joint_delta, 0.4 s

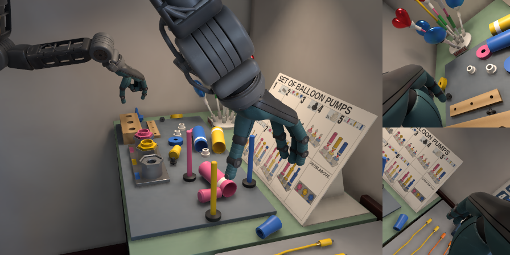R joints -50 125 -3 94 -139 -8 -108, 513 -487 1026, 0 1 -100, 97 25 0, 96, tips 15 -12 123, 21 106 124, 4 106 125, -13 107 122. L joints -19 14 -14 120 -23 -75 37, 390 263 919, -7 18 -98, -94 -33 0, 40, tips 15 -9 125, 15 -85 125, 6 -43 74, -10 -40 66. Torso joints 531. Base. Camera 282 -913 1285, 25 89 -38, 96 -27 -1

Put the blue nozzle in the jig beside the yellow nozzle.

R501501498500500499500500t500500500 L642486478291360330568486t500492500i500510500m500500500r500500500 B500500500
